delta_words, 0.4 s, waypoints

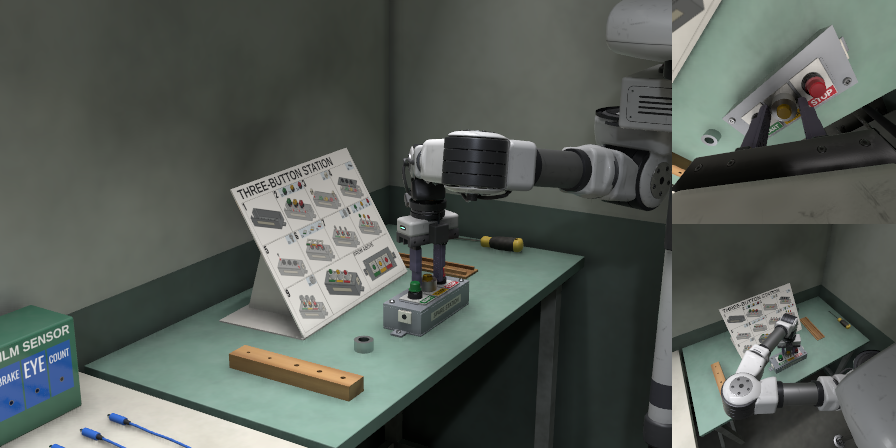R 165 596 1692, 1 100 0, 86 -1 51, 39. Camera 675, 0 28 96, 100 1 0

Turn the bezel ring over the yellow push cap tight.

R up 1 ccw 57
